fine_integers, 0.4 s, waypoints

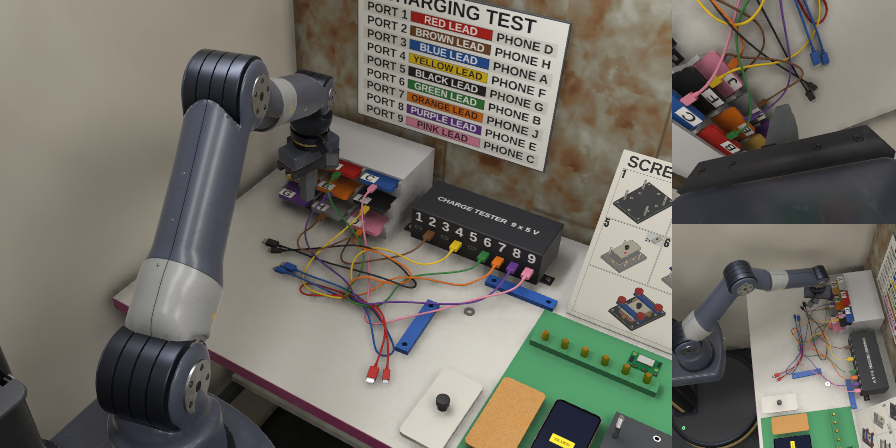R 613 170 125, 2 10 -99, -98 22 0, 0. Base. Camera -325 -537 980, 65 44 -62, 55 -83 -2
61298,17049,12543,-19117,23889,995,0,0,0,0

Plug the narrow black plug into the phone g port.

57688,19432,11357,-24637,18864,843,0,14,-1,-2
